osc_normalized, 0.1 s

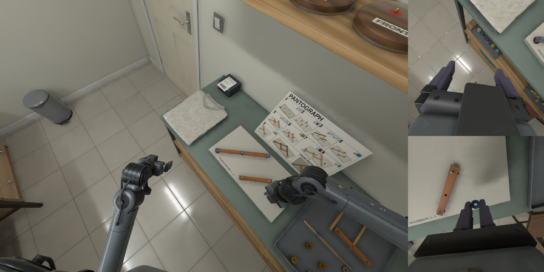R 344 -269 102, 0 0 -100, -71 -70 0, 19. L 369 261 163, 47 2 -88, 1 -100 -2, 94. Base. Camera 220 14 864, 42 10 -90, 23 -97 0

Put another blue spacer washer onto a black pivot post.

[0.065, 0.130, -0.002, -0.001, 0.002, -0.016, 0.63, 0.000, 0.000, 0.000, 0.000, 0.000, 0.000, -1.00, 0.000, 0.000, 0.000]
